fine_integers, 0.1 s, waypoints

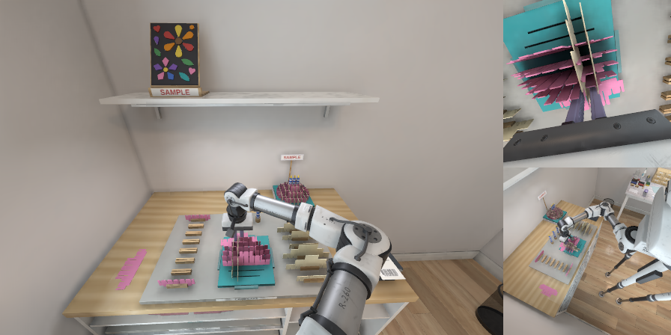R 710 32 78, 0 0 -100, 0 100 0, 12. Base. Camera 261 -3 657, 87 -3 -49, -4 -100 0
71008,3190,7778,40,31400,59,1237,0,0,0

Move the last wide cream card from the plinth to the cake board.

71023,3183,7875,44,31390,181,236,-39,57,-1
